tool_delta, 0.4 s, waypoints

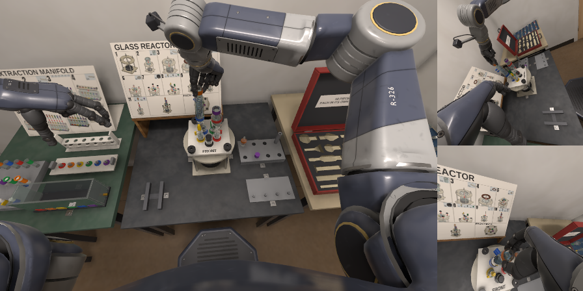R -61 353 430, -23 97 -6, 48 17 86, 18, tips 15 30 124, 24 64 125, 7 63 125, -10 43 56, -22 42 51. L -321 314 240, 0 100 0, -86 0 -51, 96, tips 15 11 123, 24 -105 124, 6 -105 125, -10 -40 66, -22 -39 59. Base. Camera 718, 0 84 54, 100 0 0

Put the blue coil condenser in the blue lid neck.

R498499502495498500485t500516495i499492497m499491496r500500500l500500500 L500500500t500500500i500500501m500500500r500500499l500500500 B500500500
